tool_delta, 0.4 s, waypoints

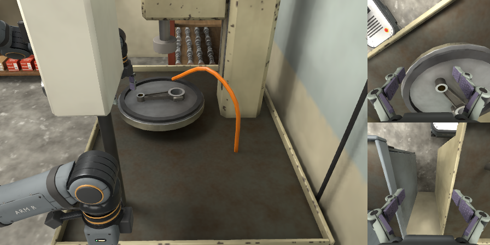R -138 578 325, 0 100 0, -1 0 100, 106. L -228 623 997, 2 100 0, 46 -1 89, 106. Camera 723, 0 60 80, 100 0 0

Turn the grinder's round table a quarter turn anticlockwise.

R500500500 L503498517501502502500
